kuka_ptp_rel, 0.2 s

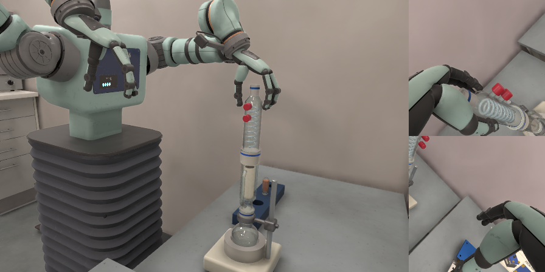R joints 16 136 -4 130 115 -46 60, 397 -319 444, 0 0 -100, 100 0 0, 81, tips 13 -10 103, 18 89 104, 3 90 105. L joints 96 22 -62 79 90 -111 109, 552 -63 404, 0 0 -100, -100 0 0, 47, tips 13 -9 104, 20 -68 105, 5 -69 105. Torso joints 275. Base. Camera 774 -661 496, -48 84 -26, 87 50 2

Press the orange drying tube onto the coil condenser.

L: PTP_REL {A1 -0.05, A2 0.23, A3 0.00, A4 0.34, A5 0.11, A6 -0.10, A7 0.14}
L: GRIP(46.0)
L: SET_thumb({thumb_x 0.0, thumb_y -1.2, thumb_z 0.0})
L: SET_middle({middle_x 0.0, middle_y 2.4, middle_z 0.1})
